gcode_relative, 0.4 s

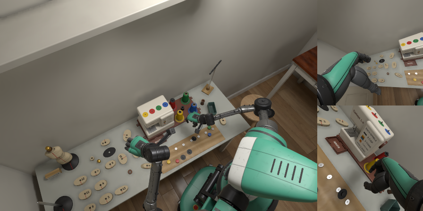R 439 -217 151, 1 -1 -100, 100 -3 1, 20, tips 15 23 124, 15 72 125, 7 44 74, -10 40 66, -21 39 59. L 463 206 618, 0 0 -100, -100 0 0, 96, tips 15 12 123, 21 -106 124, 4 -106 125, -13 -107 122, -28 -104 102. Base. Camera 218 357 1507, 32 -36 -88, -79 -61 -4

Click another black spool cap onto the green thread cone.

T1 G91 G1 X-52.2 Y24.4 Z-45.4 A-0.6 B0.2 C0.0 S20.0
